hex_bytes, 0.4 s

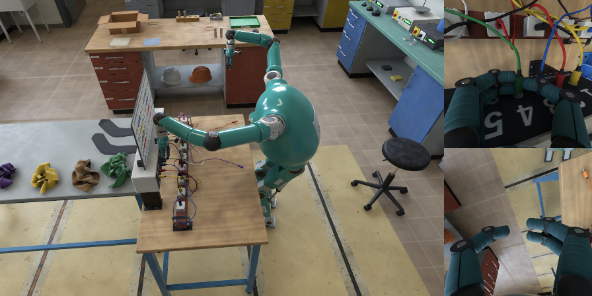R 50 1026 1882, -1 100 0, -19 -1 -98, 24, tips 0 -21 130, 12 20 130, -12 20 130. L -315 1108 1030, 1 96 -29, 3 -29 -96, 7, tips 0 14 129, 12 -11 129, -12 -10 129. Base. Camera 1300, -1 70 71, 100 1 0

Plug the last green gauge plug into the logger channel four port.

800800800800800800CEC8008008008008008008008008007DE7FB802800800800FFF8008008008007FB80D800800800800800800
